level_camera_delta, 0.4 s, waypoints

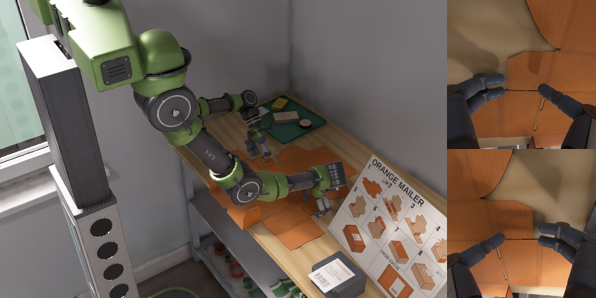R 237 1280 1327, -5 99 9, 50 11 -86, 48, tips 0 -33 129, 12 32 131, -12 32 131. L 68 1280 1620, 5 99 -9, 50 -10 -86, 49, tips 0 33 130, 12 -33 131, -12 -32 131. Base. Camera 1296, -4 60 80, 100 6 0

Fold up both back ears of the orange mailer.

R497514513500500500501t500500500i500500500m500500500 L507516496500500500499t500500500i500500500m500500500 B499500500
